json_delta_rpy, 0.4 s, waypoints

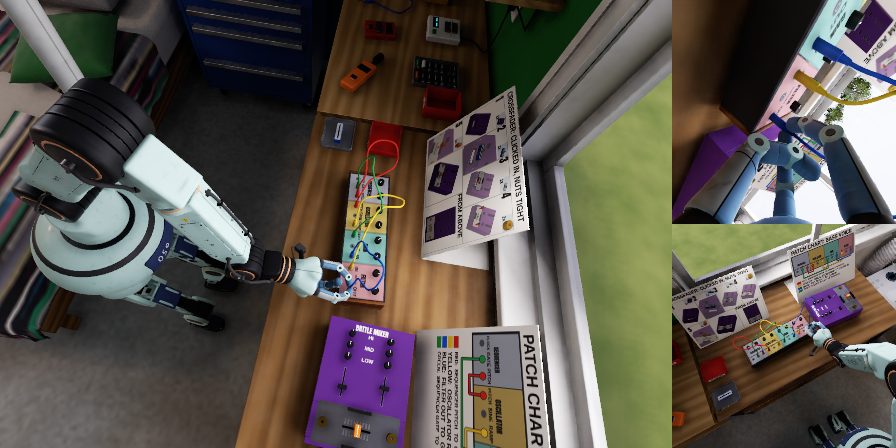R 594 -60 965, 88 5 -48, 48 3 88, 18, tips 0 28 101, 8 7 146, -10 8 147. Base. Camera 555 -274 1759, -1 43 -90, 98 17 6

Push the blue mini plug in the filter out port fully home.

{"arm": {"position": {"x": -0.2, "y": -0.8, "z": -5.2}, "rotation": {"roll": 0.0, "pitch": 0.6, "yaw": -0.1}, "grip": 0.18, "thumb": {"thumb_x": 0.0, "thumb_y": 1.0, "thumb_z": 1.7}, "index": {"index_x": 8.2, "index_y": 4.8, "index_z": -0.7}, "middle": {"middle_x": -6.4, "middle_y": 4.2, "middle_z": -0.4}}, "base": {"forward": 0.1, "left": 0.0, "turn_left": 0.0}}
